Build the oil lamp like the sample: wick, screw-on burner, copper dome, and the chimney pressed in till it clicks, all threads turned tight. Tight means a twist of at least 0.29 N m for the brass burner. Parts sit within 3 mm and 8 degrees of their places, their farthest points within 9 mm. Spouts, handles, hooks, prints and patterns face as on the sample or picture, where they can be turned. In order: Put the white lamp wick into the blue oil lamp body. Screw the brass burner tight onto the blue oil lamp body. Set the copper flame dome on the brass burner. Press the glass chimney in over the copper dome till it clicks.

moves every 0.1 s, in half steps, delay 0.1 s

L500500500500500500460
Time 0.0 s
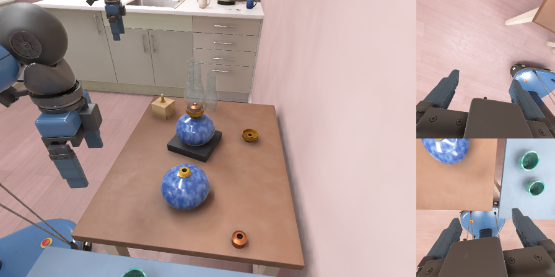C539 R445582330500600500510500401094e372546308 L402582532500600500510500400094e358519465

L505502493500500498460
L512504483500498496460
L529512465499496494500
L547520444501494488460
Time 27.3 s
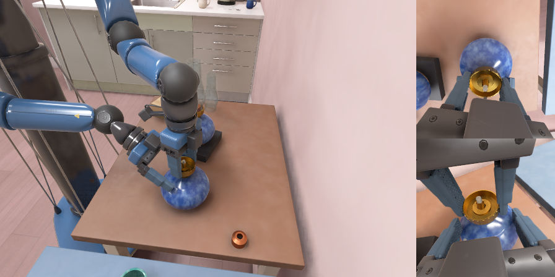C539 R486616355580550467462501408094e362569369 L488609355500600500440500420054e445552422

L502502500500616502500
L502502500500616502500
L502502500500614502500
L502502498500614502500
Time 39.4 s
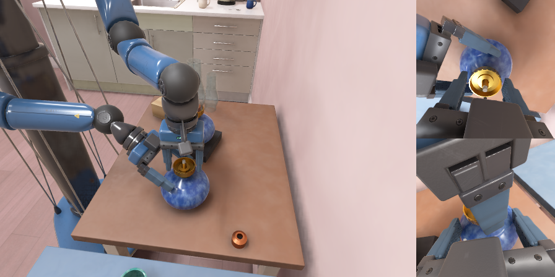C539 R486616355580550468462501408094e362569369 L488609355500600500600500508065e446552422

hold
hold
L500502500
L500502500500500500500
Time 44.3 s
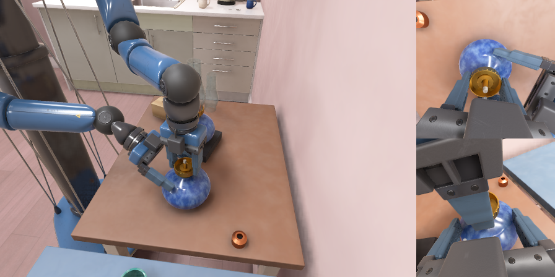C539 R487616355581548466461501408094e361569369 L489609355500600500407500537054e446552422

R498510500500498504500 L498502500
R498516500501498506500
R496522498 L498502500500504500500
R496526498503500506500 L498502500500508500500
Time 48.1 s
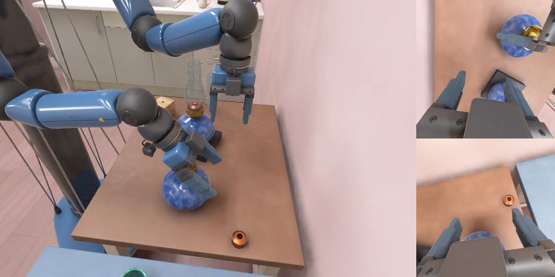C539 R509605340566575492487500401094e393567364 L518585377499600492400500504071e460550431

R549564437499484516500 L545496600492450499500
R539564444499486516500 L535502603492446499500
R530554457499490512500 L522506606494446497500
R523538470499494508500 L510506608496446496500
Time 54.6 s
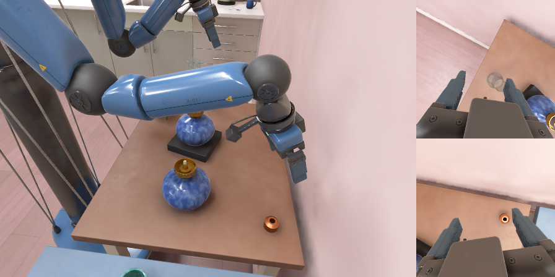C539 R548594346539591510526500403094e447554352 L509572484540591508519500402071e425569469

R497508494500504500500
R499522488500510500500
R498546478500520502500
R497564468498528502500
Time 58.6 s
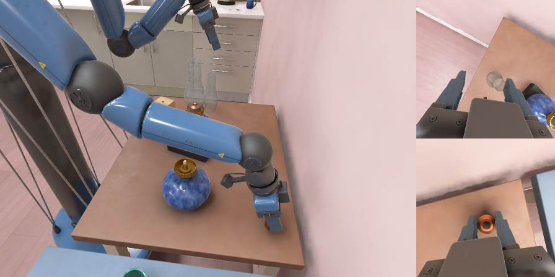C539 R546630331537593492481499402035e449552350 L509574483538592507517500401071e425569468

R454438520500498500500 L504566453497514514500
R434434528502494500500 L502560458497514514500
R419430534500494500500 L501544468499510510500
R411426538500494500500 L500526480499506506500
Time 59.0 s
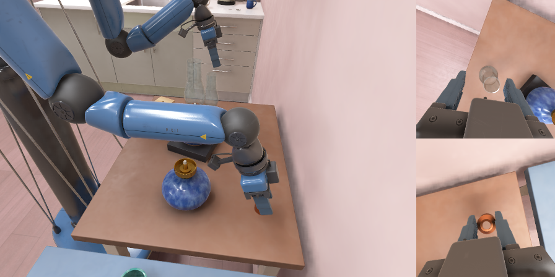C539 R536617335537593493483500401035e436560353 L511588473528596502507500400071e423569467

R405428541500494500500 L499512492
R401432543500492502500
R398442543500492502500
R396456546502492502500
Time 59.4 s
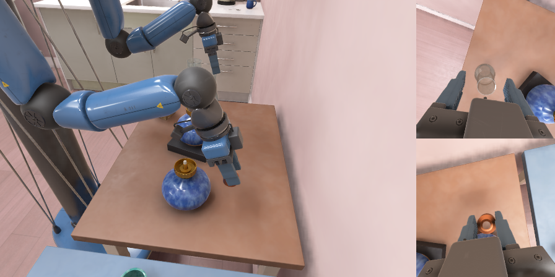C539 R516601344538592495488499401035e417567357 L511592470526597501504500400071e423569467

R403478541502494502500
R419496534500494500500
R444506523
R467508515500498502500
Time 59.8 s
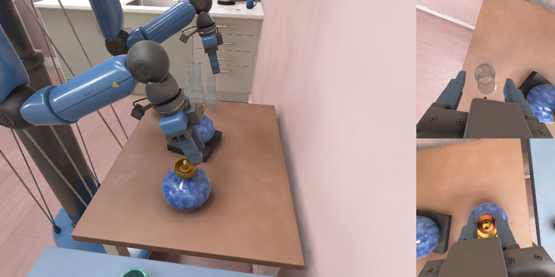C539 R495595353538592497493500400035e399569360 L511592470526597501504500400071e423569467

R487506507
R496502502
hold
hold
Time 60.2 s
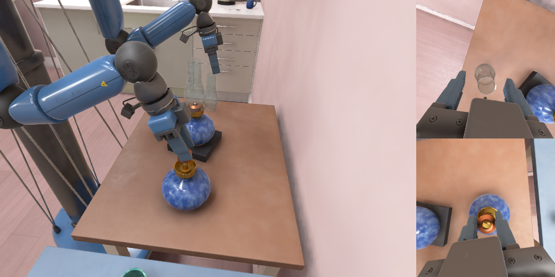C539 R491596355537593497494500400035e394569360 L511592470526597501504500400071e423569467

R500506498
R500512496
R500520496
R502528498500500498500
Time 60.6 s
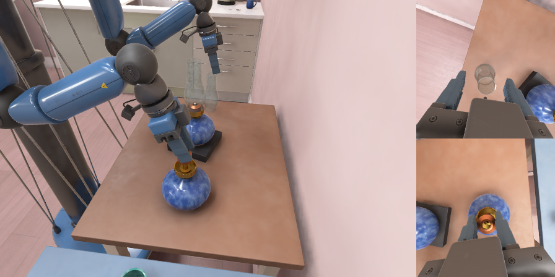C539 R491597354537593497494500400035e394569360 L511591470526597501504500400071e423569467

R500526500
R500522500
R500516500
R498510500
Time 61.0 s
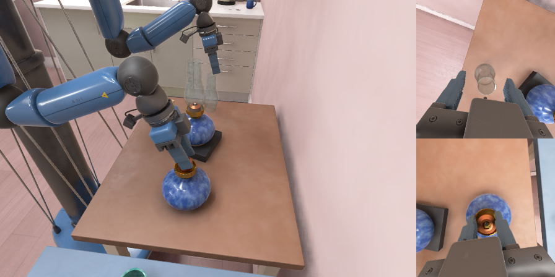C539 R491603354538592497494500400035e392569360 L511592470526597501504500400071e423569467

R500506500
R500506500
hold
hold
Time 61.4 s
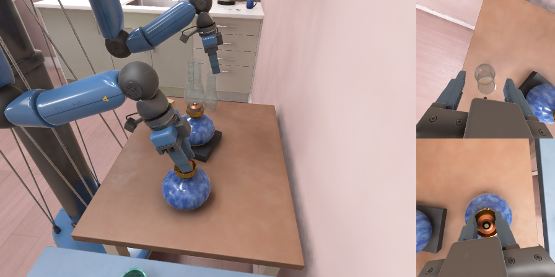C539 R491605354538592497494500400035e391569360 L511592470526597501504500400071e423569467

hold
R500500500500500500513
hold
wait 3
R500500500
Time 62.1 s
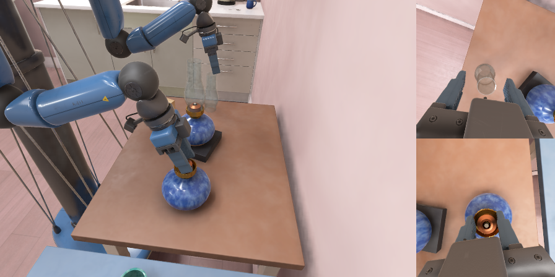C539 R491605354538592497494500400047e391569360 L511592470526597501504500400071e423569467

hold
hold
L489498493
L479500488
L485514491
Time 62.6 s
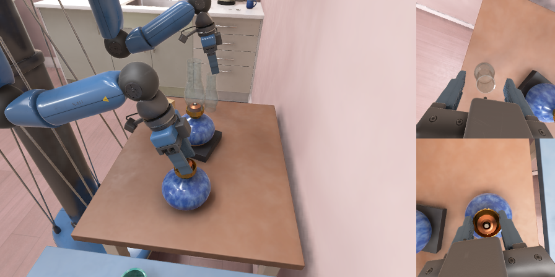C539 R491605354538592497494500400048e391569360 L509591469526597501504500400071e423569467

L496530496
L498546500
L500554502
L500552500
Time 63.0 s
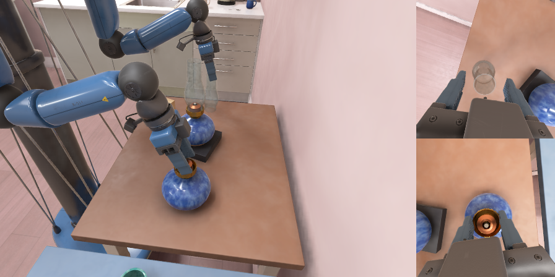C539 R491605354538592497494500400048e391569360 L508599469526597501504500400071e418569467

L500546500
L500532500
L498520500
hold
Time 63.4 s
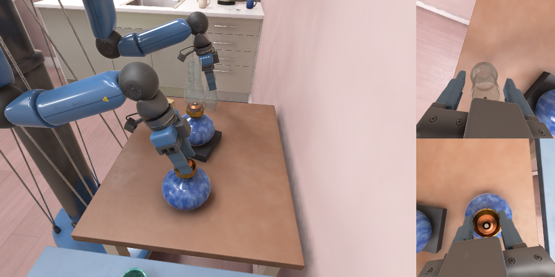C539 R491605354538592497494500400048e391569360 L508608469526597501504500400071e415569467

L500502500
hold
L500500500
L500500500502500500461
hold
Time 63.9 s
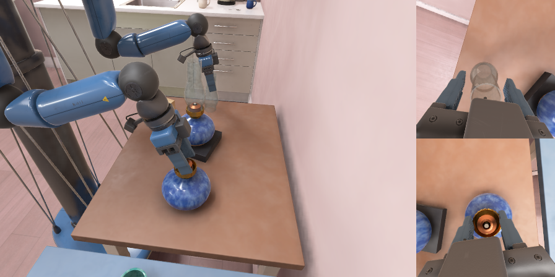C539 R491605354538592497494500400048e391569360 L508609469526597501504500400071e415569467

hold
hold
hold
hold
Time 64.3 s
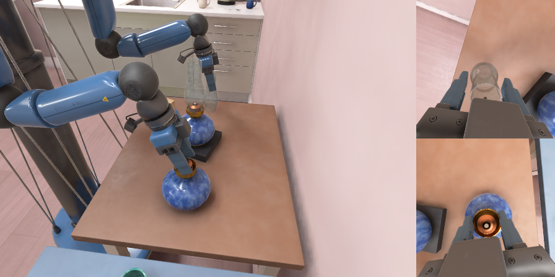C539 R491605354538592497494500400048e391569360 L508609469526597502504501400056e415569467

hold
hold
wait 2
R500486500 L500486500
R496472496 L502470498
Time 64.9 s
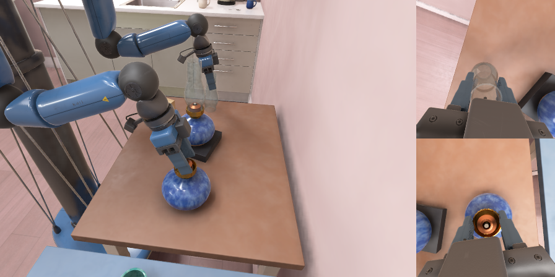C539 R491605354538592497494500400048e391569360 L508609469526597502504501400043e415569467

R482460480500508504500 L509448483500504498500
R462456457503520506500 L519430466500510496500
R442466433503530508500 L531420445500518496500
R428482414501536510500 L539422426500522496500
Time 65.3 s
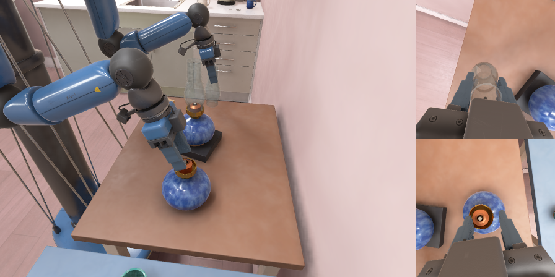C539 R487597349536593495487500401048e391569361 L510599465527596501501501400043e419569466

R423492407501540510500 L542428412499524494500
R421496405503540510500 L542436406497526494500
R421498407505540510500 L537442402497528494500
R424500411505538510500 L531448397497528494500
